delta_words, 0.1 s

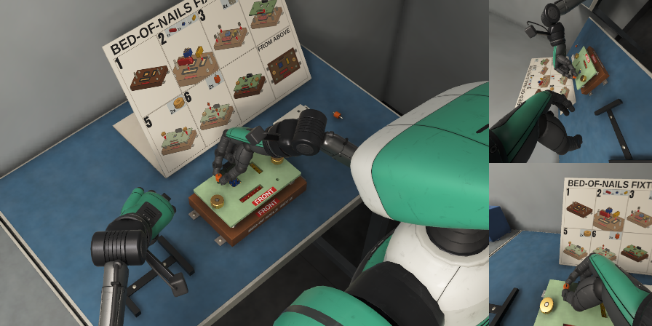R -62 1074 791, -49 82 -29, -53 -1 85, 3, tips 16 33 124, 16 56 126, 6 45 63, -10 43 56, -22 42 51. L -183 1016 630, -33 90 29, -55 7 -83, 46, tips 15 -17 124, 24 -78 126, 6 -78 126, -10 -40 66, -22 -39 60. Camera 1156, -1 80 61, 100 1 0

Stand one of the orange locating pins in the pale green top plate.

R left 1 away 1 tipaway 1 close 2t501509497i502490496m500500500r500500500l501499501 Lt500501500i500500500m500500500r500500500l500500500
